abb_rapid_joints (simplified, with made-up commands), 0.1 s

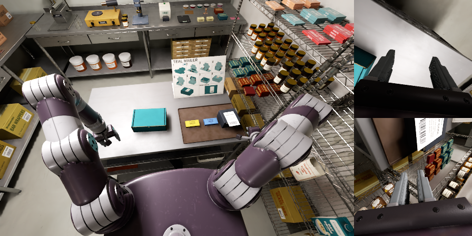R joints 58 44 39 100 -34 -49 67, 367 -506 136, 67 -29 -68, 73 9 68, 20. L joints 20 52 2 112 0 14 -2, 410 313 143, 0 0 -100, -31 95 0, 70. Torso joints 917. Base. Head -8 56. Camera 13 -11 901, 55 -8 -83, -14 -99 0
T_ROB_R: MoveAbsJ [58.2,43.8,38.6,99.7,-34.1,-48.7,67.0], v10, fine, tool0;
T_ROB_R: g_MoveTo 19.7;
T_ROB_L: MoveAbsJ [19.8,52.4,1.9,112.3,0.3,13.5,-1.8], v10, fine, tool0;
T_ROB_L: g_MoveTo 69.6;
Set_torso [917.1];
Set_base [0.0,0.0,0.0];
Set_head [-8.1,56.1];

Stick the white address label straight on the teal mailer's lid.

T_ROB_R: MoveAbsJ [62.3,52.8,36.0,93.5,-50.7,-56.6,79.4], v400, fine, tool0;
T_ROB_L: MoveAbsJ [19.8,52.5,1.8,112.2,0.1,13.6,-1.6], v10, fine, tool0;
